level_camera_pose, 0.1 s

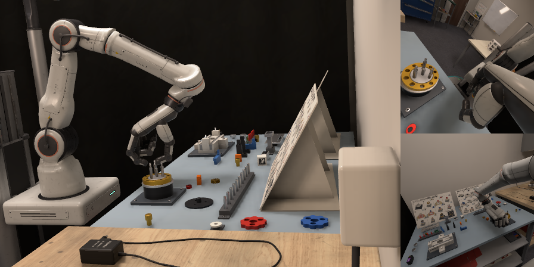R -185 363 1434, -4 100 0, -99 -4 -10, 9, tips 24 45 155, 25 89 156, 9 61 105, -14 57 94, -30 56 84. Base. Camera 424, -2 19 98, 100 9 0
R454591609496600500401496490009t500500500i500500500m500500500r500500500l500500500 B500500500

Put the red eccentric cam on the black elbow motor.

R460591605496600500401496489009i500500501r500500499
